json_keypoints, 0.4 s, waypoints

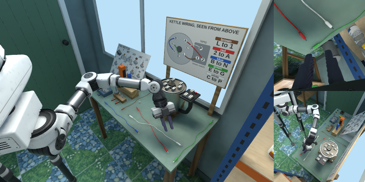R 760 5 117, 13 -54 -83, 99 1 15, 22. Base. Camera 503 -428 726, 19 78 -60, 96 -27 -5
{"arm": {"points": [744.9, 70.3, 216.8, 739.5, 5.3, 114.0, 780.7, 5.6, 120.1]}, "base": [0.0, 0.0, 0.000]}

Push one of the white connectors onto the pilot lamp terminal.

{"arm": {"points": [757.3, 66.2, 158.6, 776.7, -12.6, 67.8, 813.6, 6.8, 68.4]}}
